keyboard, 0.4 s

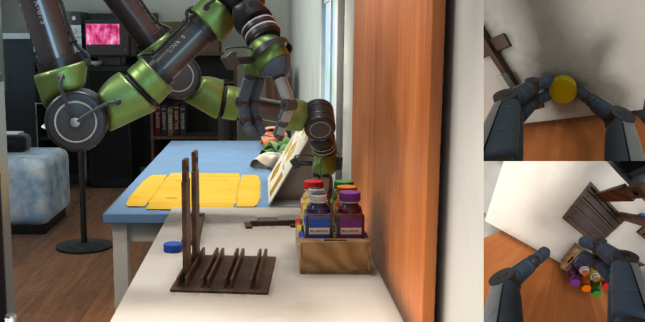R 41 142 1267, 0 100 0, -63 0 78, 41, tips 0 -30 145, 12 28 147, -12 29 146. L 198 407 1840, -2 100 -6, 34 7 94, 30, tips 0 23 144, 12 -24 146, -12 -24 146. Base. Camera 425, 0 15 99, 100 0 0

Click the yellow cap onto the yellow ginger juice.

L> a2 r50 s27 k3 x15 thumb 0 0 1 index 0 1 0 middle 0 2 0
